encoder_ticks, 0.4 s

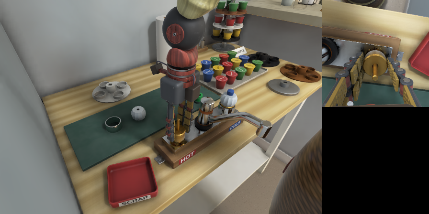R joints -25 12 41 103 0 24 -166, 447 195 92, 0 0 -100, -18 98 0, 45. Torso joints 414. Camera 174 451 471, 63 -46 -62, -60 -80 -2
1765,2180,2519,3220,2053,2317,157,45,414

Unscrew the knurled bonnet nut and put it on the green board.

1766,2163,2511,3229,2053,2333,160,39,414
